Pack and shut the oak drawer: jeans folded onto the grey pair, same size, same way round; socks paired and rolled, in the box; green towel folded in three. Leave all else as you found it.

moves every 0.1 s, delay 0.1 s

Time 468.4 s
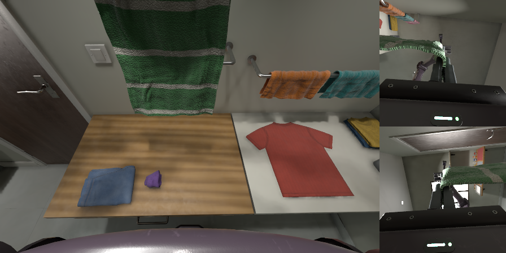C552 R512499339402500522500600500003e621542272 L461499340598500520500400500003e372539256 E500552

R505512494 L504512494
R505514494 L505514493
R505516492 L506516492
R506518491 L506518491500500501500
R508521489500500499500 L507521489
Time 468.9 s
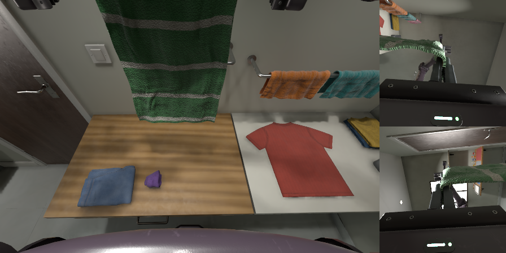C552 R515507336402500522500600500003e625546266 L464507337598500520500400500003e371542252 E500552

R509524487 L509524487499500501500
R510527485499500499500 L511526486499500501500
R511529484499501498500 L511529485499499502500
R512531484 L511531483500499502500
R512533483499500498500 L512533482500499502500
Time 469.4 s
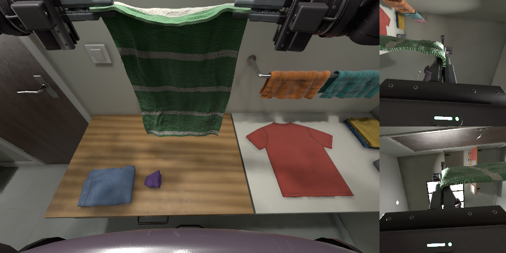C552 R520522329403502523502600500003e630549251 L469523330598503521503400501003e369546244 E500552

R513534482499500498500 L513534482499499502500
R513534482500501498500 L513534482499499502500
R513536482499501498500 L512535482499499503500
R512536481499501497500 L512536482
R512535482499501497500 L512536483499499502500
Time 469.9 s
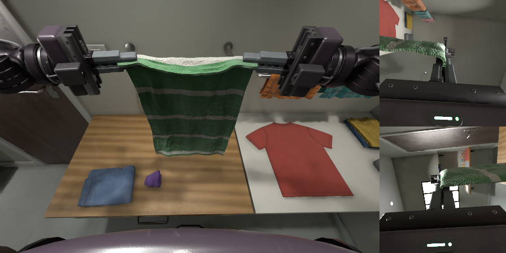C552 R528544319403507525507600498003e631546232 L477544320597507523507400502003e368549236 E500552

R511535483499501497500 L511535483499499503500
R510535484 L510534484
R509531486499501498500 L509531485499499502500
R506519491 L505519491
L501506496500500501500
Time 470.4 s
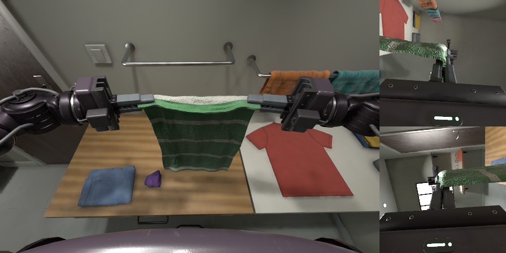C552 R532558313404510527509600497003e629541220 L481558313596510525509400503003e368550232 E500552

L500500499
hold
hold
hold
L499499498
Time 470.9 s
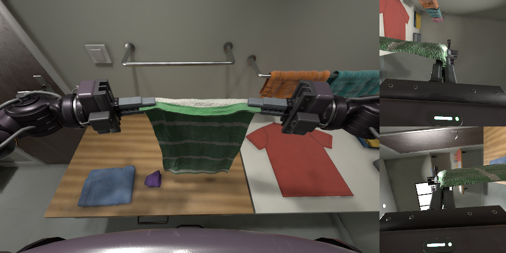C552 R532559313404510527510599497003e629541220 L481559313596510525510401503003e368550232 E500552

R499499498
L499499499
hold
hold
hold
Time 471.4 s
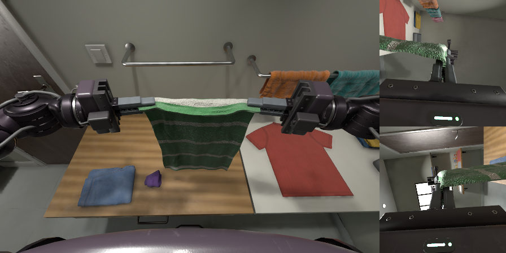C552 R532559313404510527510599497003e629541220 L481558313596510525510401503003e369550232 E500552

hold
hold
Re500501501 Le500495501
hold
Re500502501 Le500493501
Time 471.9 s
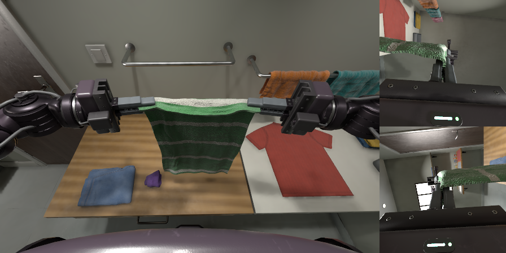C552 R532559313404510527510599497003e629541220 L481559313596510525510401503003e368548232 E500552

hold
Le501494501
hold
Le501492501
hold
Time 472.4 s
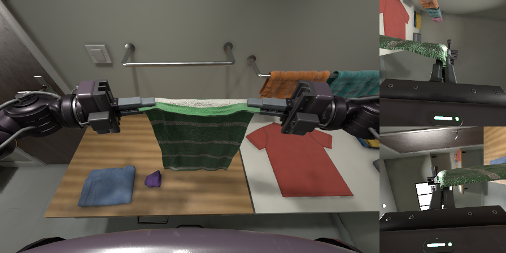C552 R532559313404510527510599497003e629541220 L481559313596510525510401503003e369545232 E500552

Le501490501
hold
Le500491501
Le500489501
Le501489502
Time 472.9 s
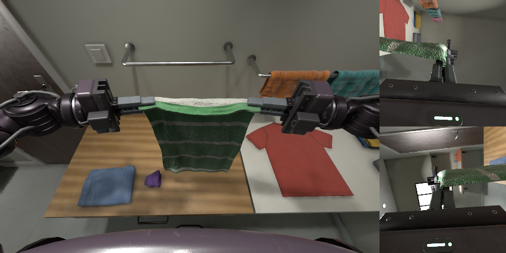C552 R532559313404510527510599497003e629541220 L481558313596510525510401503003e369540232 E500552

Le502487503
Le502488503
Le502486502
Le503484503
Le505480505
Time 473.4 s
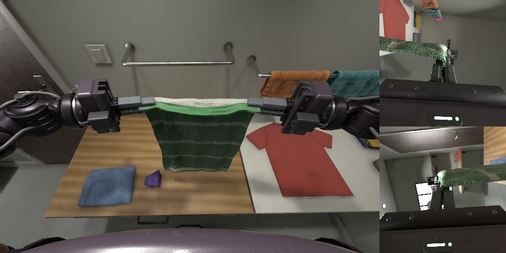C552 R532558313404510527510599497003e629541220 L481558313596510525510401503003e371531233 E500552

Le506477505
Le508475506
Le510474509
Le511472509
Le513472510
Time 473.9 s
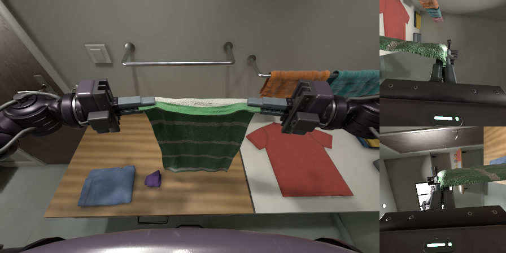C552 R532558313404510527510599497003e629541220 L481558313596511525510401503003e376517237 E500552

Le516472512
Le518472514
Le519473515
Le521474516
R502506496500500499500 L502506495e514483514
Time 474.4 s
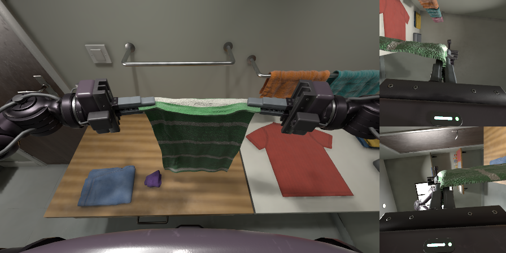C552 R532558313404510527510599497003e629541220 L481558313596511525510401503003e386502244 E500552

R506519490500501498500 L505520490500499501500e503499514
R507527486499502498500 L507528487500498502500e506498522
R506526487499502498500 L505527488500498502500e529482540
R506523489500501498500 L505521490499499502500e546476552
R506519493 L505514495e532488537
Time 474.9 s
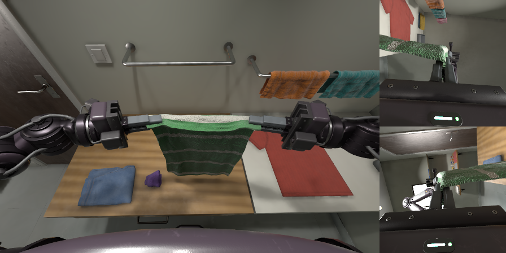C552 R535571308405513529512599496003e628537215 L484571309595513527513401504003e399495262 E500552

R504510496499500499500 Le511498515
hold
R497499497
hold
hold
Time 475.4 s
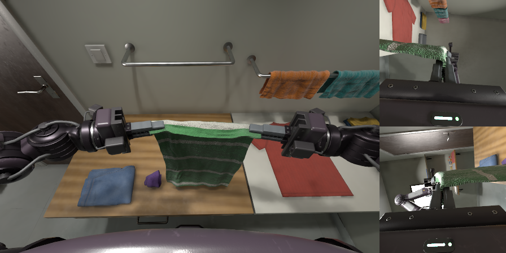C552 R536574306405514529513599496003e627537214 L485572308595513527513401504003e401494265 E500552

hold
R501500501 L500501501
hold
hold
hold
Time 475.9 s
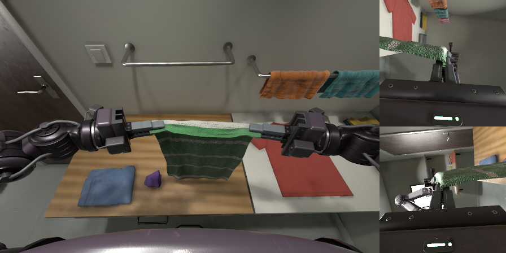C552 R536574307405514529513599496003e627537214 L485572308595513527513401504003e401495265 E500552

L499499498
hold
hold
hold
hold
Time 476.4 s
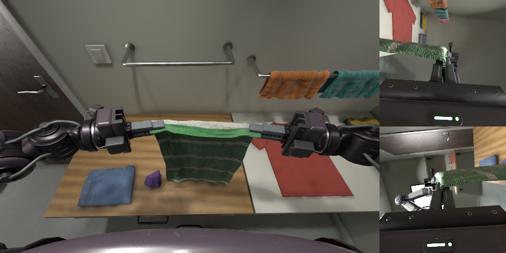C552 R536574307405514529513599496003e627537215 L485572308595514527513401504003e401495265 E500552

hold
hold
hold
hold
hold
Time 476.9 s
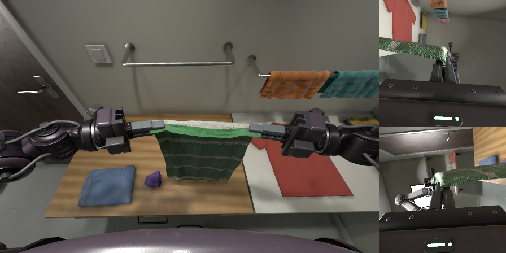C552 R536574307405514529513599496003e627537215 L485572308595513527513401504003e401495265 E500552

hold
hold
hold
hold
hold
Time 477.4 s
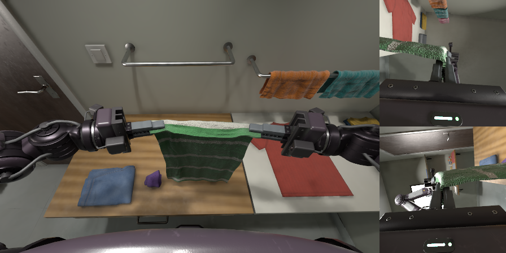C552 R536574307405514529513599496003e627537215 L485572308595513527513401504003e401495265 E500552

hold
hold
hold
hold
Le494503495
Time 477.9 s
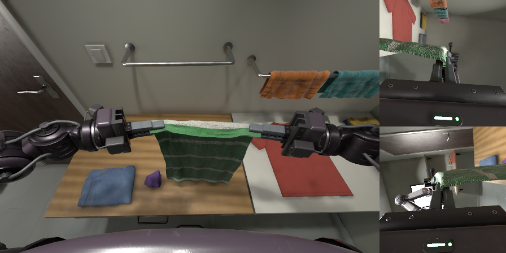C552 R536574307405514529513599496003e627537215 L485572308595513527513401504003e401495265 E500552

Le489505491
hold
hold
hold
hold
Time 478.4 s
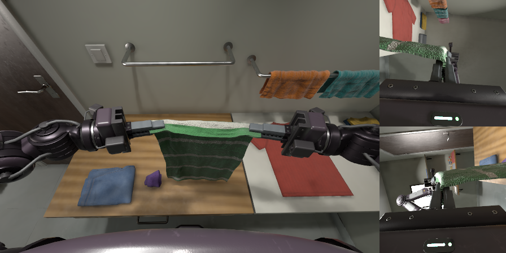C552 R536573307405514529513599496003e627537215 L485572308595514527513401504003e398496263 E500552

R500500499
hold
hold
hold
hold
hold
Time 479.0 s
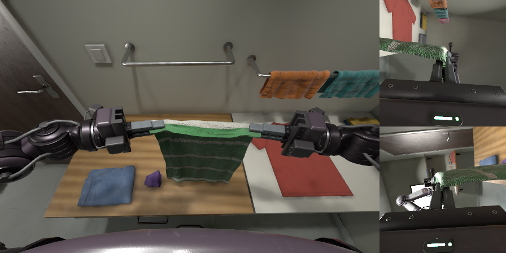C552 R536574307405514529513599496003e627537215 L485572308595513527513401504003e398496263 E500552

hold
hold
hold
hold
hold
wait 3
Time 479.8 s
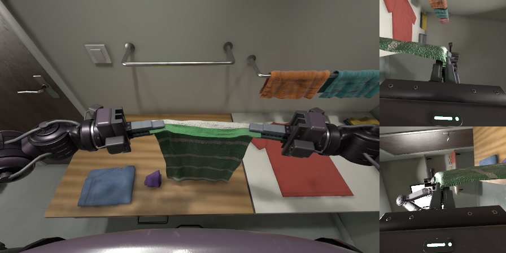C552 R536574307405514529513599496003e627537215 L485572308595513527513401504003e398496263 E500552

hold
R496500501 L495501500e494503497
R492500503 L491502502e490506494
R490500504 L489502503e490506493
R490500505 L490503503e490506494
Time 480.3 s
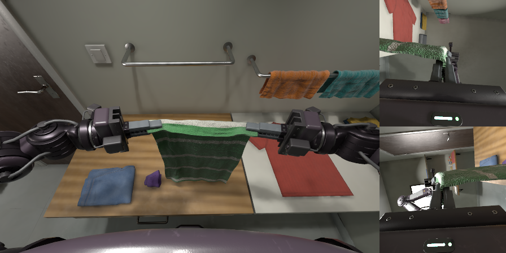C552 R534574308405514529513599496003e628539218 L482573310595513527513401504003e394498261 E500552

R490501505 L490503502e490507494
R491501503 L491502502e492506494
R495500501 L494501501e495503496
L498500499
hold
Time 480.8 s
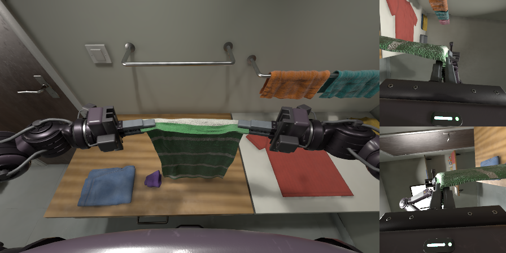C552 R530574310405514529513599495003e630541222 L478574311595513527513401504003e391500258 E500552

hold
hold
hold
R499499498
L499499498
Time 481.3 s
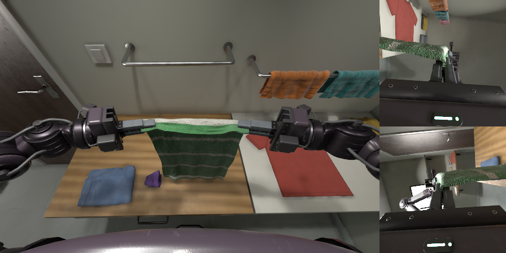C552 R530574310405514529513599495003e629541222 L479574311595513527513401504003e391500258 E500552

hold
hold
hold
hold
hold
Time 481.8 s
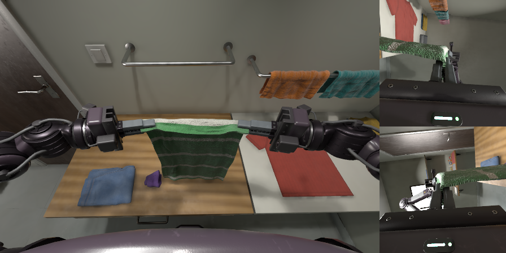C552 R530574310405514529513599496003e629541222 L479574311595513527513401504003e391500258 E500552

Le490508491
Le479517480
Le476522476
Le477523477
Le480525478
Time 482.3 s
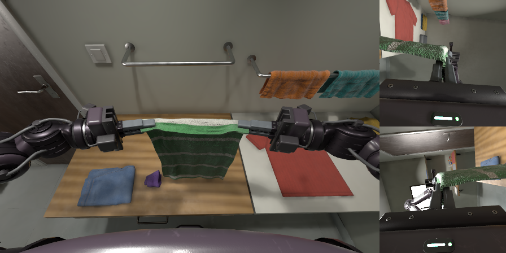C552 R530574310405514529513599496003e629541222 L479574311595513527513401504003e381509249 E500552

Le482526479
Le484526481
Le486526483
Le489526485
Le491524486
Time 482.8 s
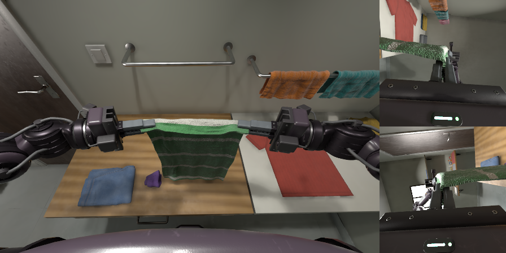C552 R530574310405514529513599495003e629541222 L479574311595513527513401504003e373523239 E500552

Le493523489
Le494521491
Le495519492
Le496517492
Le497516494
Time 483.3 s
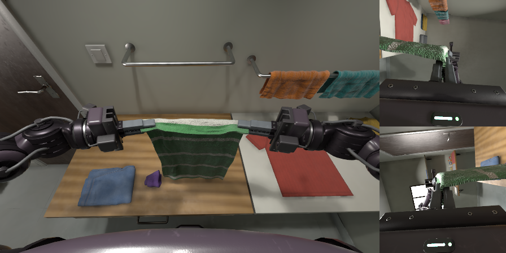C552 R530574310405514529513599495003e629541222 L479574311595513527513401504003e370534233 E500552

Le498514496
Le498513496
Le499513497
Le499512497
hold
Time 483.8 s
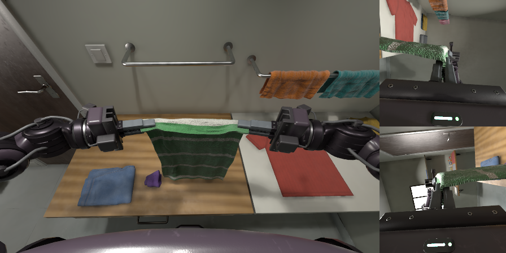C552 R530574310405514529513599495003e629541222 L479574311595513527513401504003e369541231 E500552

Le499509498
Le498511496
hold
Le499509499
hold
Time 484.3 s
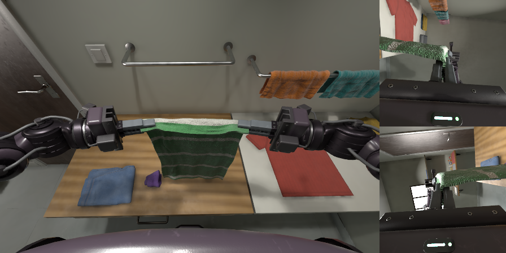C552 R530574310405514529513599496003e629541222 L479574311595513527513401504003e369545229 E500552

hold
hold
hold
hold
hold
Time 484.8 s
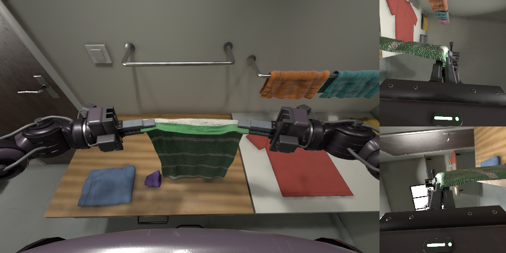C552 R530574310405514529513599496003e629541222 L479574311595513527513401504003e369546229 E500552

hold
hold
hold
hold
hold
R503505499501500499500 L503505499500500501500
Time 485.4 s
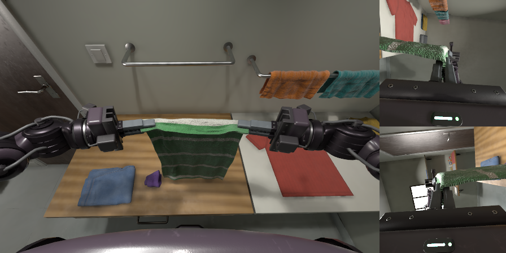C552 R530574310405514529513599496003e629541222 L479574311595513527513401504003e369546229 E500552

R507511500501499499500 L507511500500501501500
R508513501500498499500 L508514501500501501500
R507513502 L507513502
R506513502499499499500 L506513502499501502500
R505512502 L505513503
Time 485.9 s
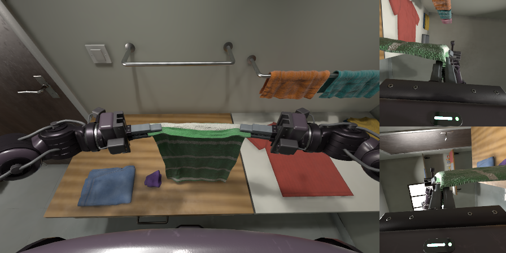C552 R534581312405515527514599496003e630541224 L482581312596515525515401504003e368549236 E500552

R504512503500500498500 L504512504
R504513505500500498500 L504513505500500501500
R503513508499499498500 L504513507500501502500
R503513510499499498500 L503513509500501502500
R503512511500499498500 L502513511499500502500
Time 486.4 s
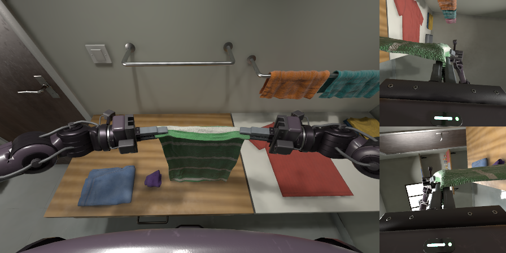C552 R536588316405518525517598496003e631545230 L485588316596517524517402504003e369552244 E500552

R503512511500499498500 L502512511499500502500
R502511512500500498500 L501510512500501502500
R501509514499500497500 L500509515500501503500
R500508516499499497500 L500509517499501503500e504503520
R501508518500499497500 L501508518499501502500
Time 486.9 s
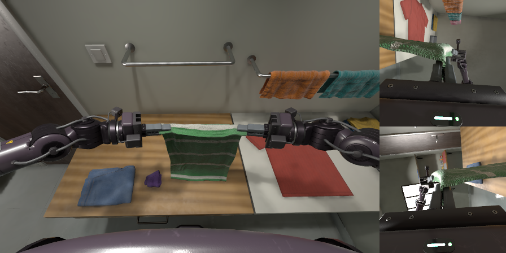C552 R537595325405522523521598495003e631550238 L486595325595522522521402505003e371556253 E500552

R501509520500500497500 L501509519500500503500
R500510520499500497500 L500510519499500503500
R500511518499500497500 L499511519499500503500
R500513518500500497500 L499513519500500503500
R500515519500500497500 L500515519500500503500
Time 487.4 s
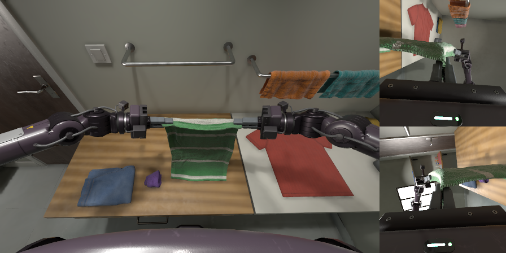C552 R537601335406526523526597494003e630556247 L486601335594526521526403506003e374559262 E500552

R500516520499500497500 L500517519499500503500
R500517520499500497500 L499518519499500503500
R500518519499500497500 L499518519500499503500
R500518518499501496500 L500518519500499503500
R500518518500501496500 L500518518499500503500
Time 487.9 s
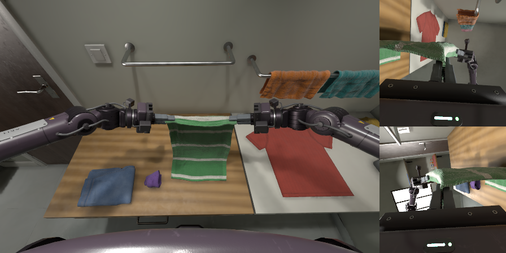C552 R537611346408531522531595493003e626562258 L486611346593531521530405507003e379562271 E500552

R500518519500500497500 L499518518499500504500
R500519519499500497500 L499518519499500504500
R500519520499500496500 L500518520500500503500
R500519520500500496500 L500519520500500503500
R500519520500500497500 L499520520499500504500
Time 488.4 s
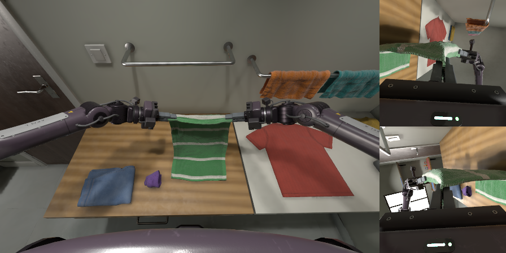C552 R537621357410537522536593492003e620567269 L486621358591536520536407508003e386566280 E500552

R500519519499500497500 L499520520499500503500
R500519519499500496500 L500519519500500503500
R500519519500500496500 L500519518500500503500
R500518517500500497500 L499517517500500503500
R500517516500500497500 L499517515499500503500
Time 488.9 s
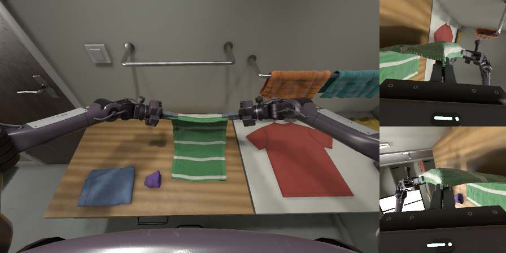C552 R538632368411542521541591491003e611570280 L486632368589541519540409508003e395569288 E500552

R499515514 L500516514499500503500
R499514512499500498500 L500515512
R500513510499500498500 L500513510500500502500
R500511509500500498500 L500512509500500502500
R500510507500500498500 L499510507500500502500
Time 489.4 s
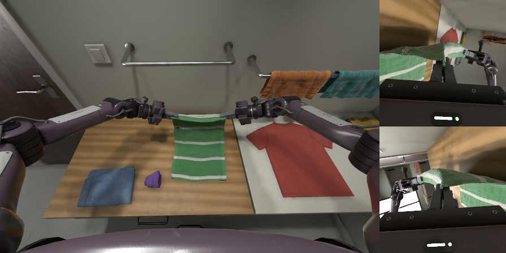C552 R538641376413545520544589490003e603573288 L486641376588545518544411509003e403572294 E500552

R500509505 L499509505
R500505502 L500505502
R500501499500500499500
hold
hold
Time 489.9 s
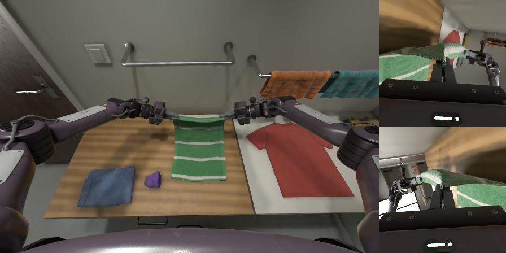C552 R538643377413546520545589490003e600573290 L486644377587545518545411509003e406573295 E500552

R499499498 L499499499
hold
hold
R499499498
hold
R499499498
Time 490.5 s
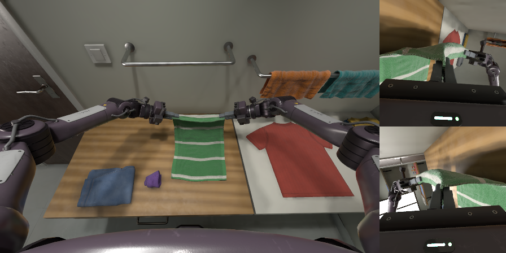C552 R538643377413546520545589490003e600573290 L486644377587545518544411509003e406573295 E500552

hold
hold
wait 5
R500503498e496504503 L500503498e504503503
R500511498e496511503 L500510498e504510503
R500518498e495519503 L499518498e505519503
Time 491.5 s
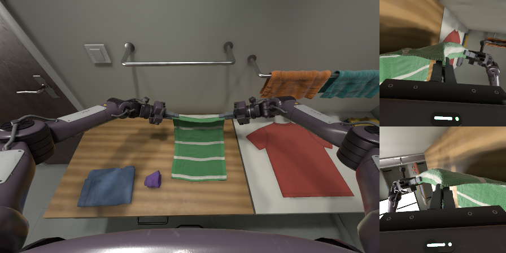C552 R538643377413546520545589490003e600574290 L486644377587546518545411509003e406574296 E500552

R499523499e493523504 L499523499e507523503
R499525499e493523504 L500525499e507524503
R500523498e495523503 L500523499e506524503
R500520498e496522503 L499520498e505523502
R500519498e495521503 L499519498e504521502
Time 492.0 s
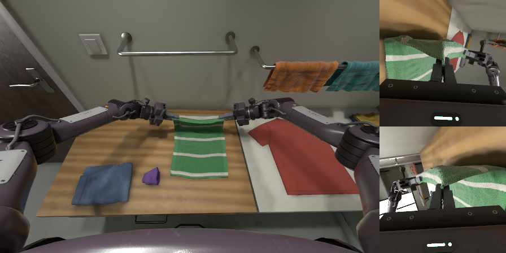C552 R537645377413546520545589490003e599574290 L486645377587545518544411509003e407574296 E500552

R500519498e495521503 L500519498e505521502
R500518499e496520503 L500518499e504520502
R500515499e498519503 L500516499e503519502
R500510499e499516502 L499510499e501515502
Re497508502 Le502507502
